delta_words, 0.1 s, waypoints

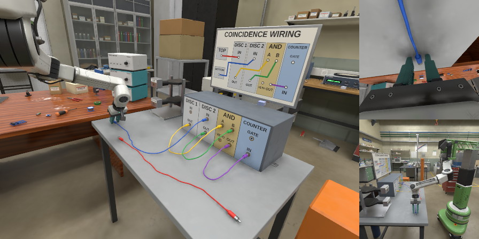R -370 439 991, -38 84 39, -72 0 -69, 28. Base. Camera 457, 2 39 92, 100 -5 0

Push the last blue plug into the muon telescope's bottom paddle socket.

R right 0 tipaway 0 open 1 B500500500
